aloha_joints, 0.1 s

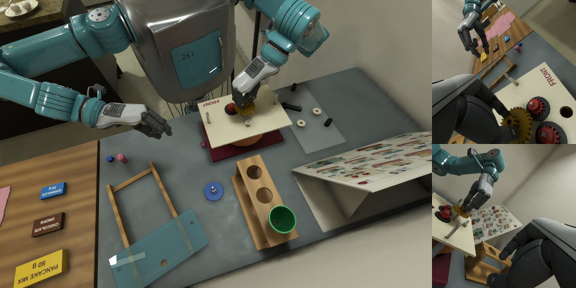R joints 89 97 -76 132 122 -29 -31, 425 -252 201, 32 38 -87, 56 66 50, 15, tips 15 26 124, 15 68 125, 7 44 74. L joints 78 15 -47 100 83 -92 -15, 448 -10 177, 0 0 -100, 0 100 0, 6, tips 15 -31 124, 16 -59 125, 6 -45 62. Torso joints 262. Base. Camera 741 -244 603, -46 20 -87, 52 85 -8
[1.360, 0.261, -0.827, 1.746, 1.449, -1.613, -0.266, 0.06, 0.015, -0.031, 0.124, 0.016, -0.059, 0.125, 0.006, -0.045, 0.062, 1.558, 1.689, -1.333, 2.305, 2.124, -0.498, -0.542, 0.15, 0.015, 0.026, 0.124, 0.015, 0.068, 0.125, 0.007, 0.044, 0.074, 0.262, 0.000, 0.000, 0.000]

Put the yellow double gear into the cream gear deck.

[1.336, 0.265, -0.827, 1.755, 1.444, -1.596, -0.268, 0.00, 0.016, -0.043, 0.121, 0.018, -0.048, 0.121, 0.006, -0.045, 0.062, 1.558, 1.689, -1.333, 2.305, 2.125, -0.498, -0.542, 0.15, 0.015, 0.026, 0.124, 0.015, 0.067, 0.125, 0.007, 0.044, 0.074, 0.262, 0.000, 0.000, 0.000]
